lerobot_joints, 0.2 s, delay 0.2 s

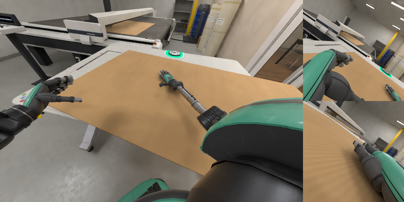R joints 35 39 -10 53 28 -13 17, 675 -542 815, 54 -11 -83, 77 -33 54, 29, tips 55 104 74, 27 144 97, 5 153 102, -18 145 97, -39 121 88. L joints 50 56 -56 114 28 -7 107, 537 33 1051, 14 -96 -23, -96 -8 -25, 96, tips 15 12 123, 21 -106 124, 4 -106 125, -13 -107 122, -28 -104 102. Torso joints 253. Head -32 39. Camera 121 -45 1309, 58 -41 -70, -53 -85 6
{"right_j1.pos": 34.7, "right_j2.pos": 38.6, "right_j3.pos": -10.5, "right_j4.pos": 53.4, "right_j5.pos": 28.2, "right_j6.pos": -13.2, "right_j7.pos": 17.2, "right_grip.pos": 31, "right_thumb_x.pos": 55.4, "right_thumb_y.pos": 103.9, "right_thumb_z.pos": 74.1, "right_index_x.pos": 26.8, "right_index_y.pos": 143.5, "right_index_z.pos": 96.7, "right_middle_x.pos": 4.8, "right_middle_y.pos": 153.1, "right_middle_z.pos": 102.1, "right_ring_x.pos": -18.0, "right_ring_y.pos": 145.0, "right_ring_z.pos": 97.2, "right_little_x.pos": -39.4, "right_little_y.pos": 120.8, "right_little_z.pos": 88.0, "left_j1.pos": 50.0, "left_j2.pos": 56.1, "left_j3.pos": -56.3, "left_j4.pos": 114.4, "left_j5.pos": 27.7, "left_j6.pos": -6.7, "left_j7.pos": 107.3, "left_grip.pos": 100, "left_thumb_x.pos": 15.0, "left_thumb_y.pos": 12.0, "left_thumb_z.pos": 123.1, "left_index_x.pos": 21.1, "left_index_y.pos": -105.6, "left_index_z.pos": 124.2, "left_middle_x.pos": 4.0, "left_middle_y.pos": -106.2, "left_middle_z.pos": 125.3, "left_ring_x.pos": -12.6, "left_ring_y.pos": -106.9, "left_ring_z.pos": 121.5, "left_little_x.pos": -28.1, "left_little_y.pos": -104.4, "left_little_z.pos": 102.2, "t1.pos": 253.0, "pan.pos": -32.1, "tilt.pos": 39.0}

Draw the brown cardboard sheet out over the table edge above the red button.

{"right_j1.pos": 35.0, "right_j2.pos": 35.8, "right_j3.pos": -12.9, "right_j4.pos": 53.6, "right_j5.pos": 27.0, "right_j6.pos": -11.3, "right_j7.pos": 17.0, "right_grip.pos": 31, "right_thumb_x.pos": 55.4, "right_thumb_y.pos": 103.9, "right_thumb_z.pos": 74.1, "right_index_x.pos": 26.9, "right_index_y.pos": 143.8, "right_index_z.pos": 96.2, "right_middle_x.pos": 4.8, "right_middle_y.pos": 153.2, "right_middle_z.pos": 102.0, "right_ring_x.pos": -18.1, "right_ring_y.pos": 145.0, "right_ring_z.pos": 97.1, "right_little_x.pos": -40.0, "right_little_y.pos": 123.0, "right_little_z.pos": 85.0, "left_j1.pos": 50.4, "left_j2.pos": 56.0, "left_j3.pos": -56.7, "left_j4.pos": 114.0, "left_j5.pos": 27.9, "left_j6.pos": -6.6, "left_j7.pos": 107.3, "left_grip.pos": 100, "left_thumb_x.pos": 15.0, "left_thumb_y.pos": 11.9, "left_thumb_z.pos": 123.1, "left_index_x.pos": 21.1, "left_index_y.pos": -105.6, "left_index_z.pos": 124.2, "left_middle_x.pos": 4.0, "left_middle_y.pos": -106.2, "left_middle_z.pos": 125.3, "left_ring_x.pos": -12.6, "left_ring_y.pos": -106.9, "left_ring_z.pos": 121.5, "left_little_x.pos": -28.1, "left_little_y.pos": -104.4, "left_little_z.pos": 102.2, "t1.pos": 252.6, "pan.pos": -32.2, "tilt.pos": 39.0}
